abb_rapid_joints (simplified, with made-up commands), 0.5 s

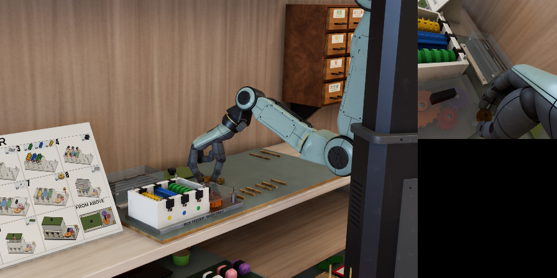R joints -33 3 109 20 -81 -32, 434 334 75, 0 0 -100, 39 92 0, 19, tips 17 36 148, 31 74 150, 8 74 150, -14 48 78. Torso joints 701. Base. Camera -1117 628 579, 95 -18 -24, -19 -98 1
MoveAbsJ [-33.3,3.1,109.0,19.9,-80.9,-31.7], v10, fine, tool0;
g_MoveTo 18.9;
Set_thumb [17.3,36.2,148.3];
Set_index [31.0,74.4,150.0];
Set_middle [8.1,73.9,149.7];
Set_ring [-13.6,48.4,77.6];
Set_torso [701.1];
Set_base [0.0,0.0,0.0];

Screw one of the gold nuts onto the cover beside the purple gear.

MoveAbsJ [-44.6,-0.7,113.2,-8.8,-76.2,13.4], v300, fine, tool0;
g_MoveTo 2.6;
Set_thumb [22.7,46.4,146.4];
Set_index [30.0,68.4,149.0];
Set_middle [8.1,69.3,147.7];
Set_ring [-13.6,49.4,71.0];
Set_base [0.1,0.0,0.0];
